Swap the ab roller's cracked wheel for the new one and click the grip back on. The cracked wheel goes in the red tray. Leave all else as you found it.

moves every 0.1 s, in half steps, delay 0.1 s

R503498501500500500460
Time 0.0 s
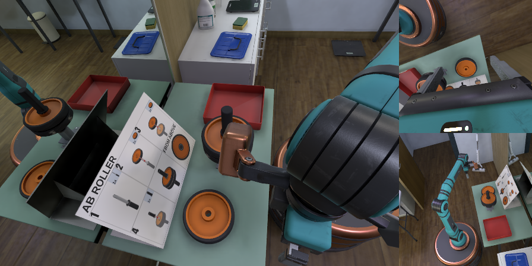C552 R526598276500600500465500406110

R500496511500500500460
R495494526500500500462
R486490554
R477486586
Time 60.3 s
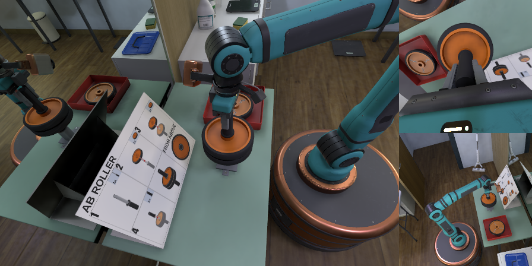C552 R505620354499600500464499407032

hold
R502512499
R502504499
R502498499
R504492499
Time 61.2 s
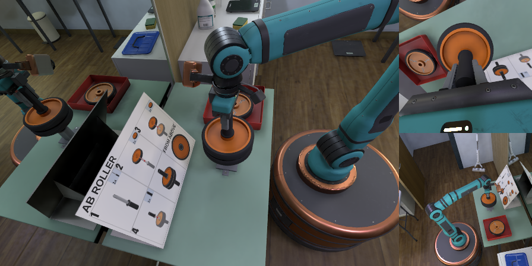C552 R504620354500600500465500406032

R503492501500500500540
R503492501500500500540
R503492501500500500540
R503498501500500500520
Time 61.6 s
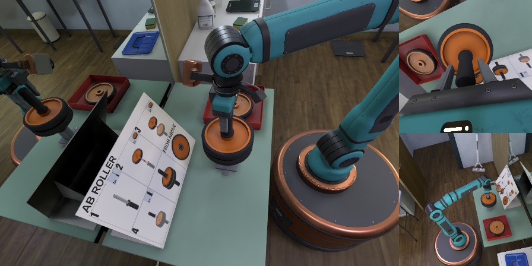C552 R505619354500600500465500406066

hold
R502498499
R502490499
R502478499
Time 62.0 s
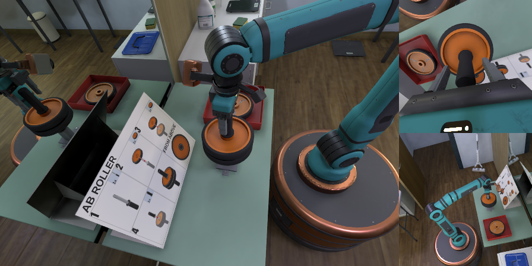C552 R505619354500600500465500406075

R503454501
R503426501
R504400500
R510386498
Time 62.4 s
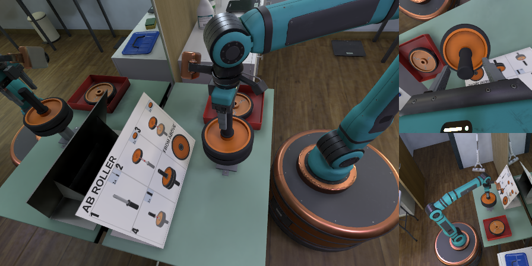C552 R505611354500600500465500406075

R521384494
R536388488
R544404485
R544426485
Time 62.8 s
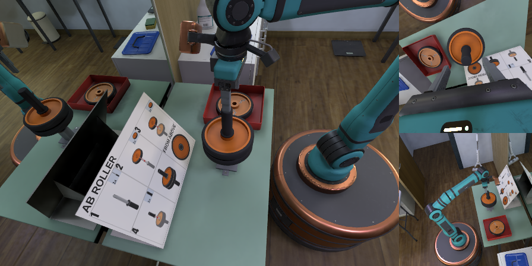C552 R508591353499600500465500406075

R536454488
R525478492
R513494495
hold
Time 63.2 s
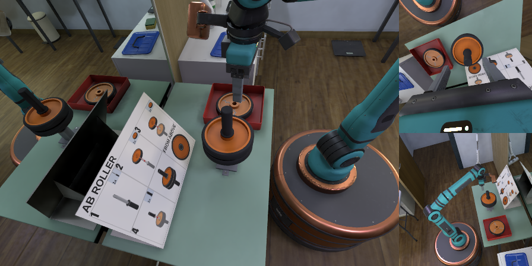C552 R514584351499600500465500406075

R504500499
hold
hold
hold
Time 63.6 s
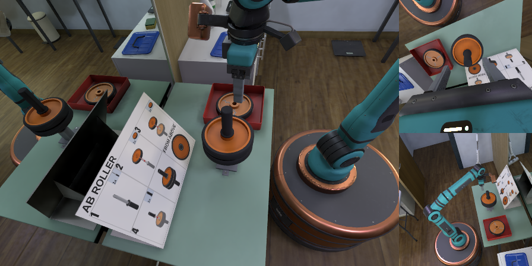C552 R514584350500600500465500406075

hold
R503498501
hold
hold
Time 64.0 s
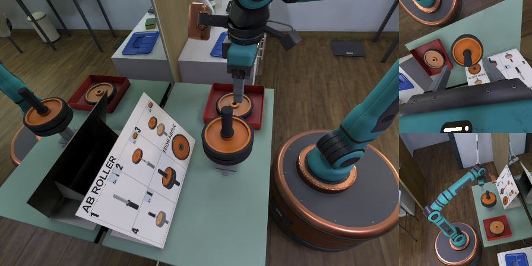C552 R514584350500600500465500406075

hold
R503498501
done
